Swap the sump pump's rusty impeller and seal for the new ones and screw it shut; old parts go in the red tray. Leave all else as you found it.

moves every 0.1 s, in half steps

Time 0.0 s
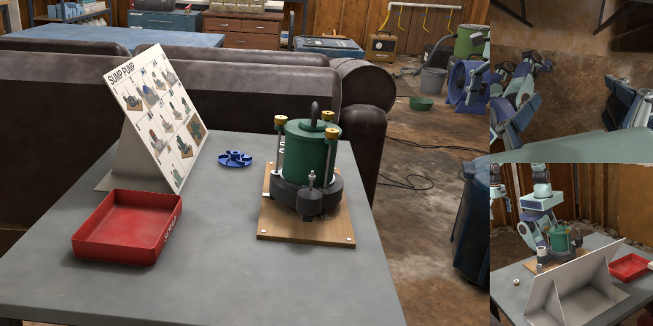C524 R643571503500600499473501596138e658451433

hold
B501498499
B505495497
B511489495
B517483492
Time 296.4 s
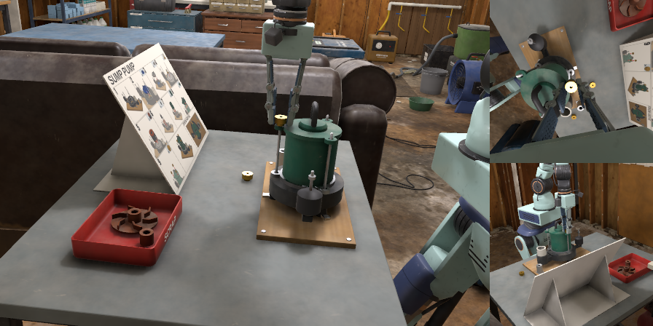C524 R521569478500600500404500527025e578452432

R496500498500614503500
R496500498500614503500e480516464
R494500500500614503500
R494500500500614503500
R494500500500616503500e472526455
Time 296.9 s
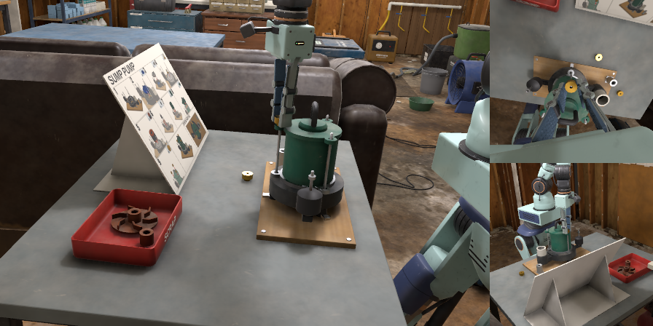C524 R521569478500600500475500597025e573456423

R494500500500616503500
R493500501501614501500
R493500501501614501500e468538453
R493500501500616503500
R494500503500616503500e465548456
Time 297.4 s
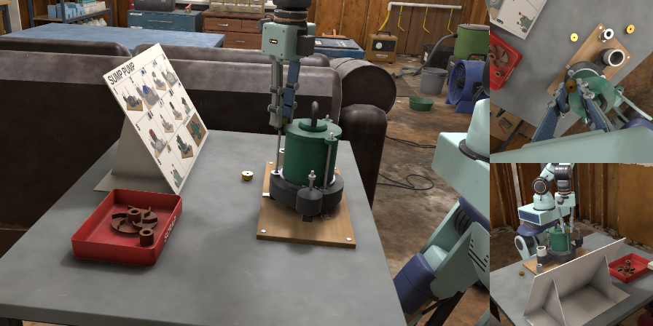C524 R521569477500600500573500568025e565464411

R494500503500614503500
R494500503501614501500
R494500503501618501500e468552465
R497500503500612503500
R497500503501596501500e474544475
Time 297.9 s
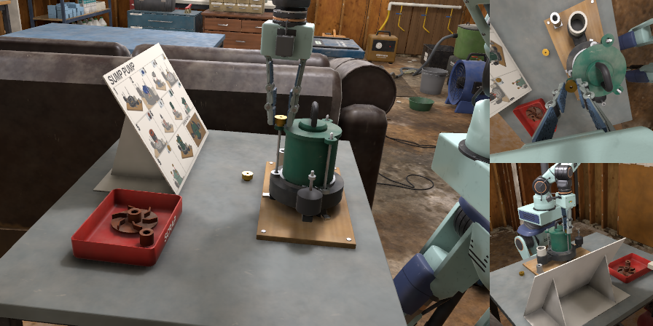C524 R520569477500600500595499470025e557477401

R497500503501572501500
R497500503501542501500
hold
hold
R499500501501500501517
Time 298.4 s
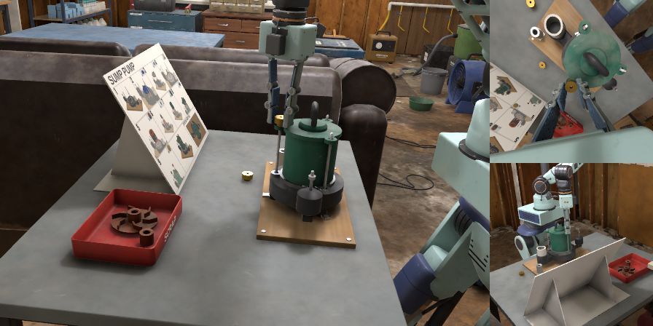C524 R520569477500600500580499440025e554482399

hold
hold
hold
R500496500500498500500
R500478500500486500500
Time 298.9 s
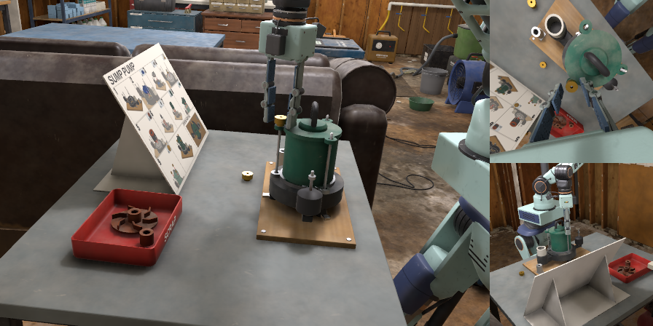C524 R520569478500600500580500440042e555481399

R500460503500470500500e515478505
R497450508500458500500
R491452514500450500500
R488470525500446500500
R483496535501442499500
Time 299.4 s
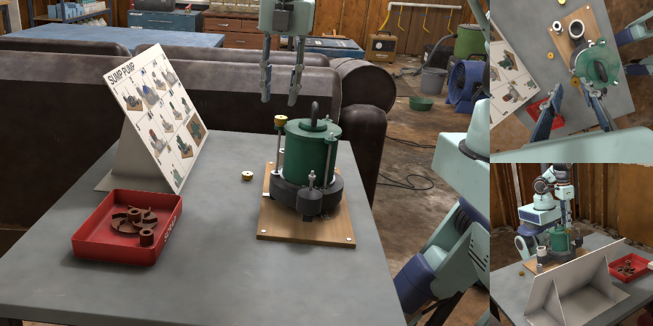C524 R518558481499600500597501476042e559473404

R472526553501434499500e473496560
R463546569500424500500e458506576
R463558575500420500500e457512583
R464568571500416500500e459518580
R470580557501416501500e464524568
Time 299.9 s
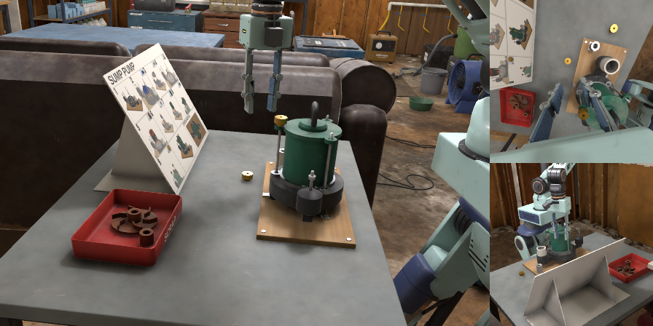C524 R509571498501600499589500545042e549475424

R477590543501416501500
R488598525501416501500
R492604512501418501500
R498598504503426503500e479528527
R500592500503434500500e481528523
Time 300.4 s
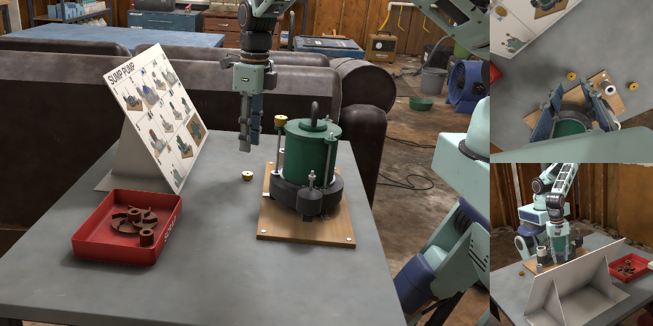C524 R506596504500600499534501594042e542483437

R500572500503448500500e485522522
R500546500501464501500e491514517
R501522499
R500506500500496500500
hold
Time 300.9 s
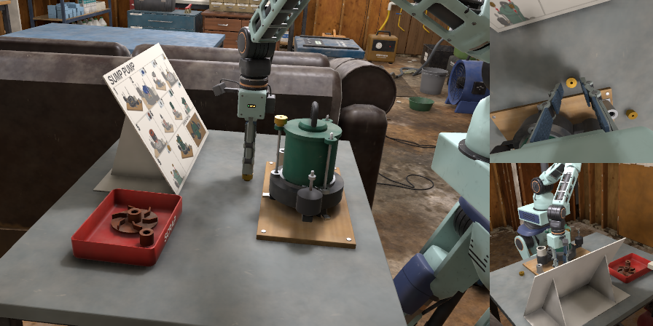C524 R506608504500600500506500600042e539486441

R500500500
hold
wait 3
R500520500
R500536500
R500532500
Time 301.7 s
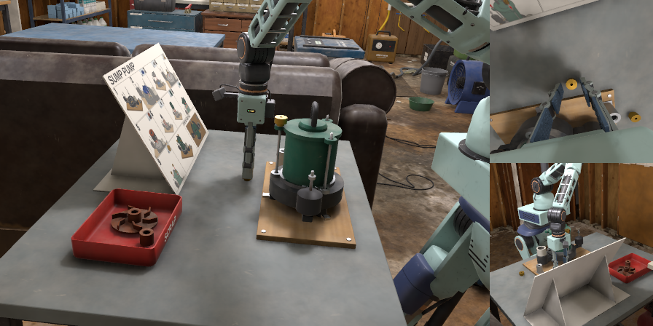C524 R506612504500600500506500600042e538488442

R500516500
hold
hold
R500500500500500500473
hold
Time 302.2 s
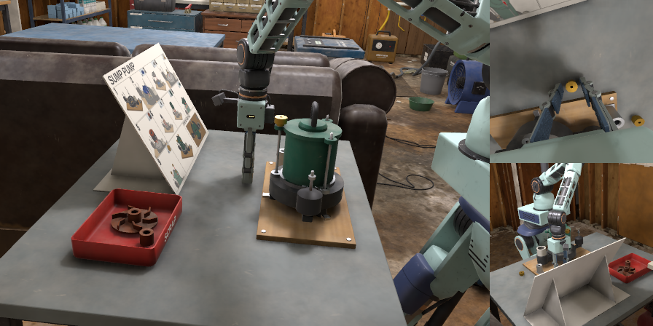C524 R506614504500600500506500600039e537489443

hold
hold
hold
hold
hold
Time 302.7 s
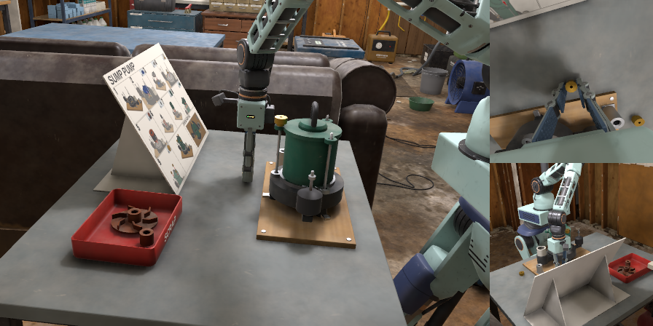C524 R506614504500600500506500600025e537489443

hold
R500492500500496500500
R500480500500490500500
R501450499500474500500
R503422500500460500500e532450490
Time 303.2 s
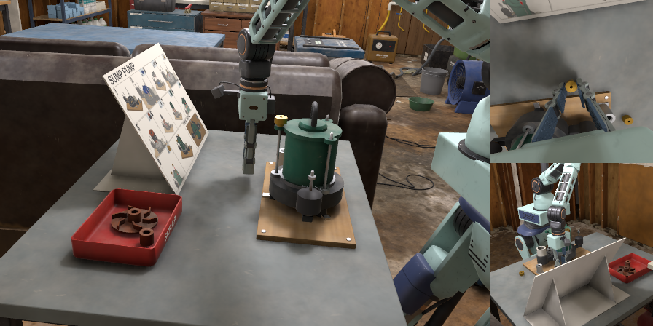C524 R506606504500600500492500600025e540485442

R501400501500450500500e540442491
R501394499501446499500e546440494
R501392499500444497500e550442495
R504392496499444499500e550444498
R510394488499442499500e558442496
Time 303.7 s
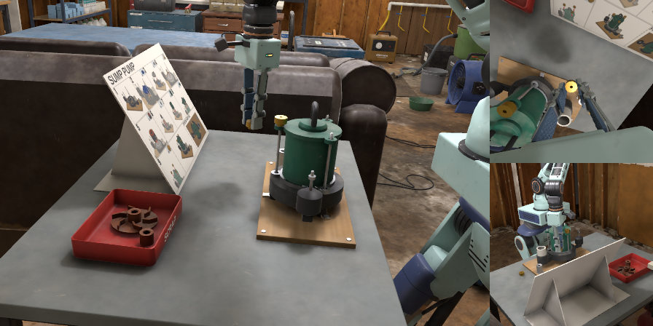C524 R507577503500600500443500582025e552469440

R519396477500438500500e568440492
R534406463501434499500
R545418448501432499500
R555436436499436499500
R561450428497440497500
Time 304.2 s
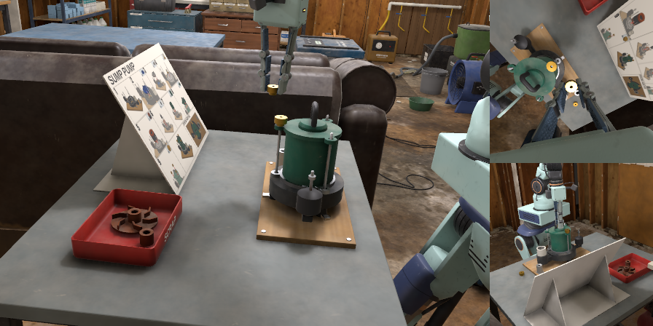C524 R518555491499600501406499535025e577452437

R567460422500440497500
R569466418500440497500
R570470417499436499500
R567480420497430497500
R561500428497428497500
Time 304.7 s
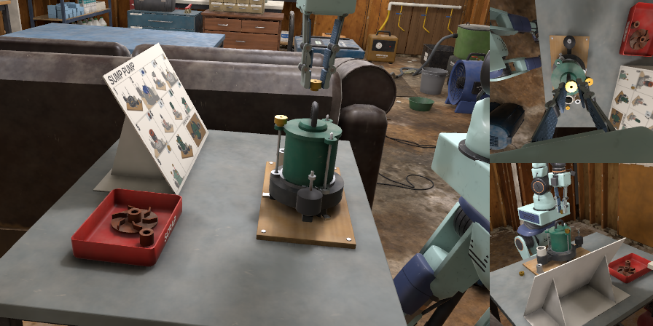C524 R537547469499600501404499473025e613443445

R551524440500432497500
R536554456500438497500
R524570470499444499500
R512566484499458499500
R505548493500472500500
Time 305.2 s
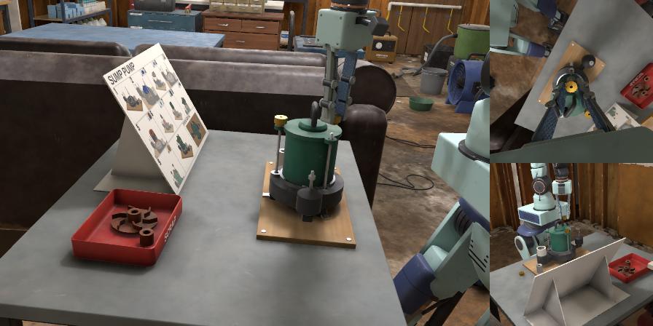C524 R544562461501600500428501430025e617443448

R501524499
R500506500499496501500
hold
hold
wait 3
R500502500
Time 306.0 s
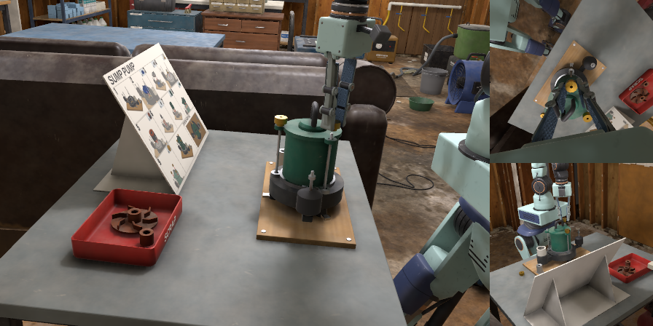C524 R544563461500600500431500428025e615443446

R500506500
R500508500
R500510500
R500512500
R500512500
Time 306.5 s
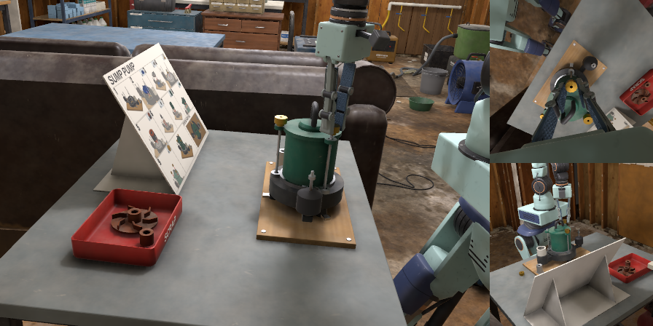C524 R544566461500600500431500428025e613443445

R500512500
R500510500
R499506499500500500500
R500500500
hold
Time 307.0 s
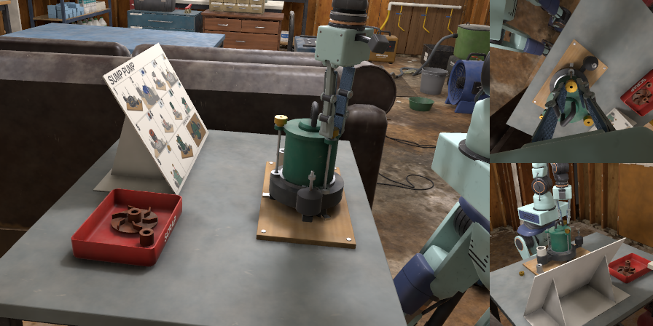C524 R544567461500600500431500428025e612443444

hold
hold
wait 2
R499500499500550500500
R499500499500598500500
R499500499499618501500
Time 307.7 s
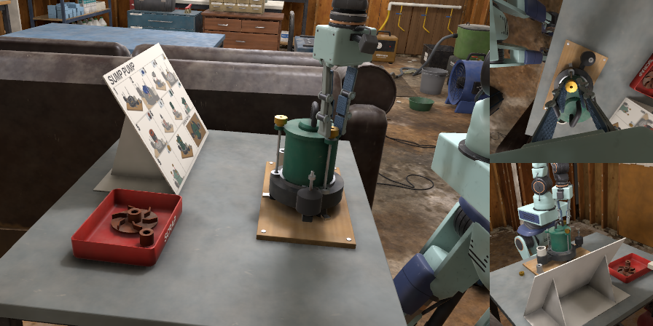C524 R544567461500600500410500457025e611443444

R499500499499618501500
R499500499499618501500
R499500499499618501500
R499500499499620501500
R497500500499618501500
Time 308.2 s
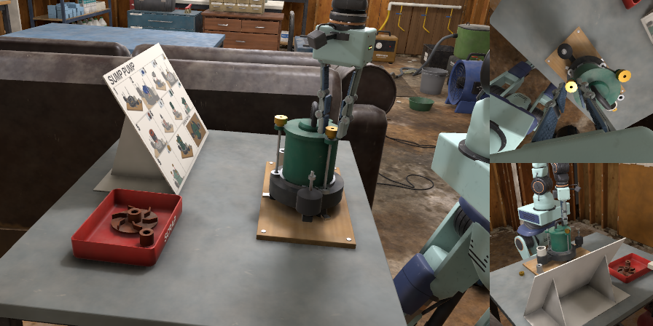C524 R544567461501600501421500561025e611443444

R497500500499618501500
R497500500500620503500
R497500500500618503500
R497500500500618503500
R497500500499618501500
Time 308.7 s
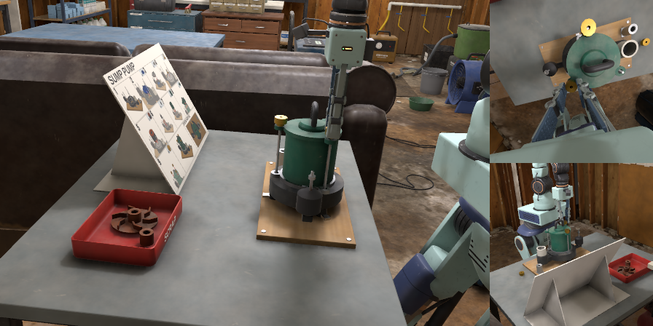C524 R544567461501600500520499598025e611443444

R497500500499618501500
R497500500500620503500
R499500501500620503500
R499500501499618501500
R499500501499618501500
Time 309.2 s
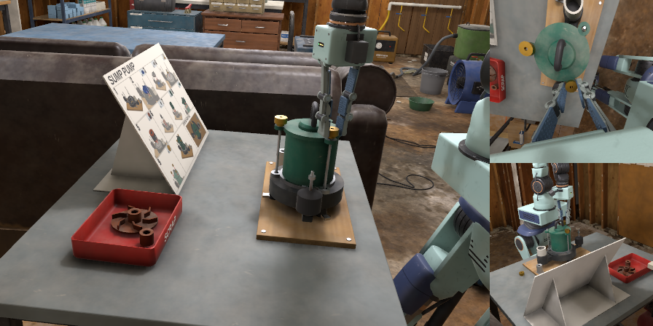C524 R544567461501600500596499527025e611443443

R499500501500620503500
R499500501500620503500
R499500501500618503500
R500500500500620503500
R500500500500618503500
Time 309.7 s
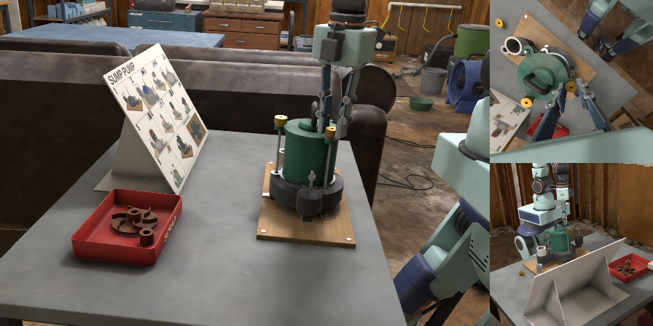C524 R544567461501600500567500426025e611443443

R500500500500612503510
R500500500500568500508
hold
hold
R500500500501492501500
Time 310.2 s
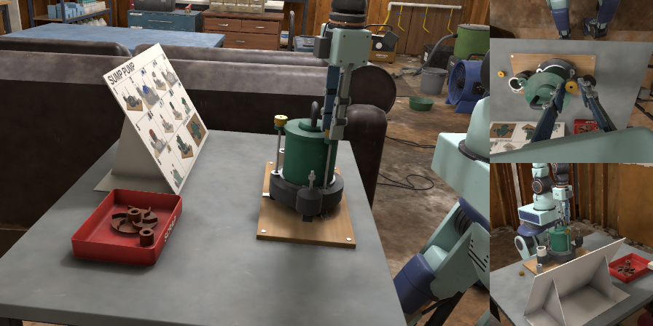C524 R544567461500600500520500402034e611443443

R500500500501450501500
R500500500500406500500
R500500500500386500500
R500500500501380499500
R500500500501380499500
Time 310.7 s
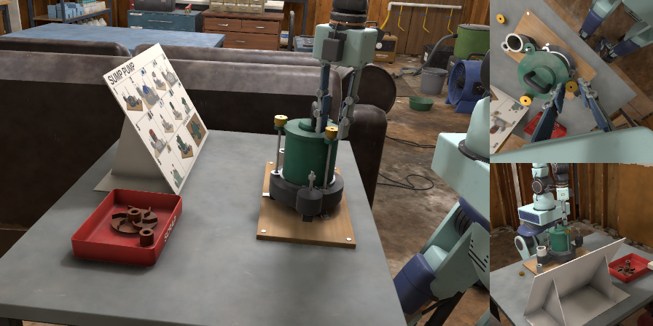C524 R544567461500600500584500446033e611443443

R500502500500382500500
R500500500500382500500
R501500501501382499500
R500500500501384499500
R500500500500380500500
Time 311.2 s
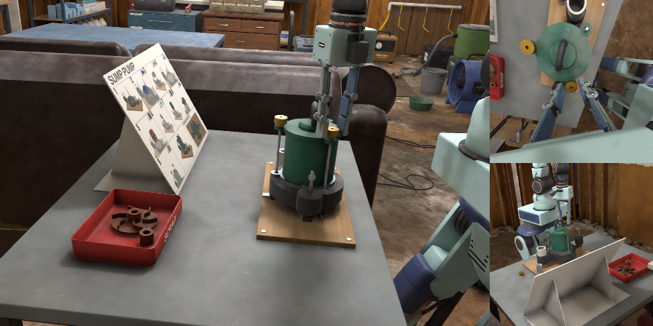C524 R544568461500600500586500551033e611443443

R500500500500380500500
R500500500500382500500
R500500500501382499500
R500500500501384499500
R500500500500380500500
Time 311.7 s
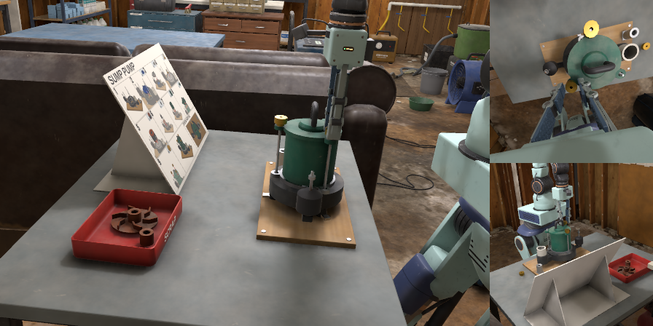C524 R544567461500600500493500600033e611443443

R500500500500382500500
R500500500501380501500
R500500500503380500500
R500500500501380499500
R500500500500382500500
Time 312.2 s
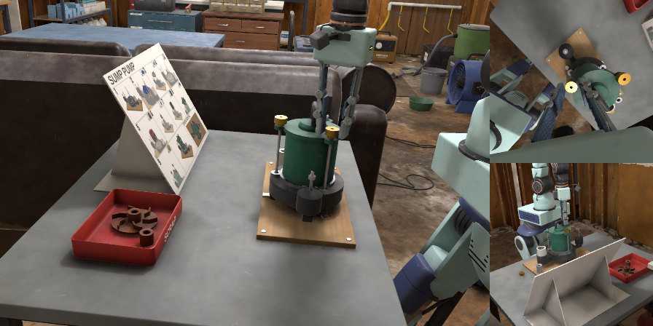C524 R544567461500600500407500537033e611443443

R500500500500384500500
R500500500501380499500
R500500500501382499500
R500500500500390500481
R500500500500432500500e505500509
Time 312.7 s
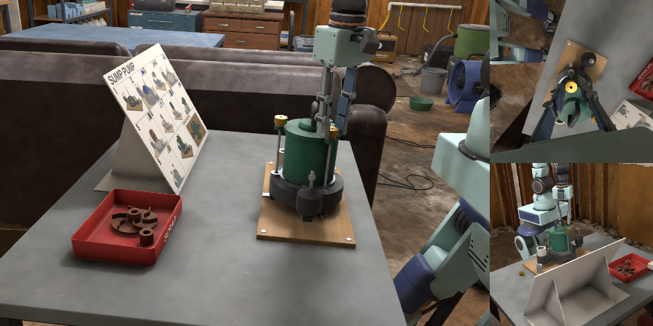C524 R544567461500600500423500436031e611443443

R500500500500474500500
hold
hold
hold
R500500500500508500500
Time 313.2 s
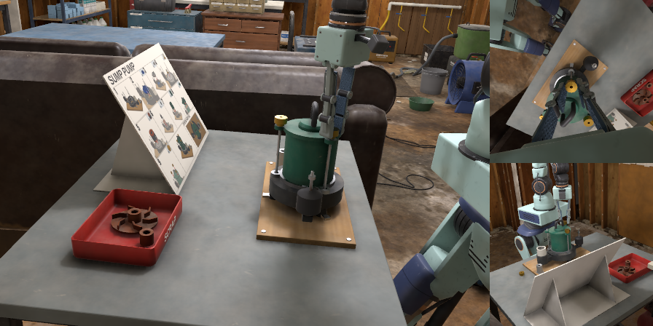C524 R544567461500600500431500428025e611443445

R500500500500550500500
R500500500500594500500
R500500500499616501500
R500500500499616501500
R499500499499618501500
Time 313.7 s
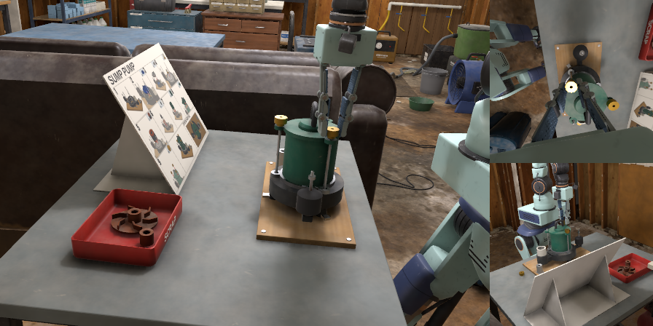C524 R544567461500600500400500499025e611443444

R499502499499620501500
R499502499499618501500
R499502499499620501500
R499502499499618501500
R499502499499620501500
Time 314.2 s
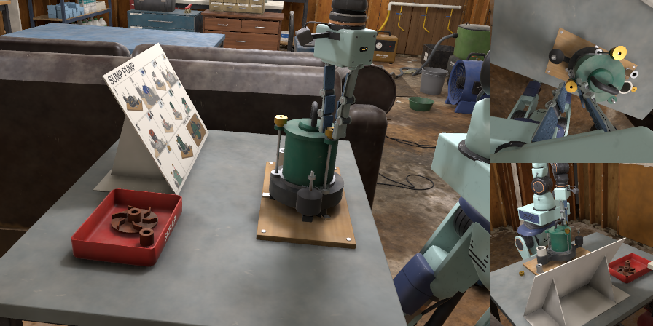C524 R544567461500600500455500589025e611443444

R499502499499618501500
R499502499499620501500
R499502499499618501500
R500502500499620501500
R499502501500616503500
